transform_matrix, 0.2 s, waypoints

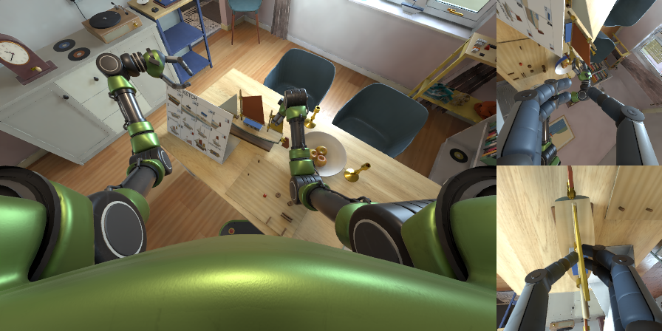R 661 -146 991, 6 29 -95, -88 47 8, 0, tips 0 -8 145, 12 9 146, -12 8 146. L 678 241 1228, 4 -84 -54, 77 -32 55, 24, tips 0 21 145, 12 -20 146, -12 -19 146. Base. Head 0 66. Camera 94 1 1689, 41 0 -91, 0 -100 0
right matrix: -0.470 -0.881 0.064 0.661 -0.834 0.466 0.294 -0.146 -0.288 0.085 -0.954 0.991; gripper: 0.000; thumb: 0.000 -0.008 0.145; index: 0.012 0.009 0.146; middle: -0.012 0.008 0.146
left matrix: 0.640 0.767 0.039 0.678 0.438 -0.323 -0.839 0.241 -0.631 0.554 -0.543 1.228; gripper: 0.024; thumb: 0.000 0.021 0.145; index: 0.012 -0.020 0.146; middle: -0.012 -0.019 0.146
base: 0.000 0.000 0.000
head: -0.001 1.150

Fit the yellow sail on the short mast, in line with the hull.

right matrix: -0.470 -0.880 0.062 0.661 -0.835 0.466 0.294 -0.146 -0.287 0.086 -0.954 0.989; gripper: 0.005; thumb: 0.000 -0.012 0.145; index: 0.012 0.012 0.146; middle: -0.012 0.012 0.146
left matrix: 0.640 0.768 0.039 0.678 0.438 -0.323 -0.839 0.241 -0.631 0.554 -0.543 1.228; gripper: 0.023
